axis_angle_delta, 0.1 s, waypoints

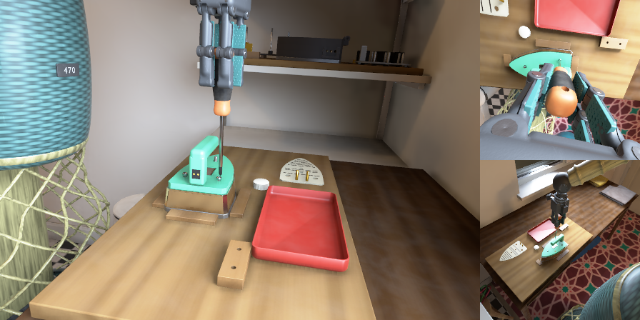R 603 -105 245, 0 0 -100, -2 -100 0, 31. Camera 798 -593 280, -29 90 -31, 94 32 5

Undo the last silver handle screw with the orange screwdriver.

position: -0.1 0.2 0.0; rotation: 0.00 0.00 -1.00 41.0; gripper: 2.1
